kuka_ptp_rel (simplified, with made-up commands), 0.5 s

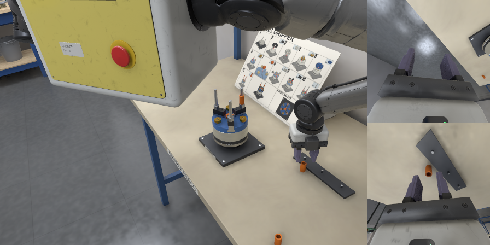R joints 45 61 -101 111 45 -56 44, 304 -321 65, 0 -1 -100, 39 -92 1, 34. L joints 44 60 -74 128 58 -84 65, 348 261 229, 0 0 -100, -1 -100 0, 60. Torso joints 596. Base. Camera -427 -365 698, 70 43 -58, 45 -88 -11

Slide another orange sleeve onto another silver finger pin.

R: PTP_REL {A1 -2.51, A2 -2.33, A3 0.02, A4 -4.71, A5 -1.63, A6 3.48, A7 -0.07}
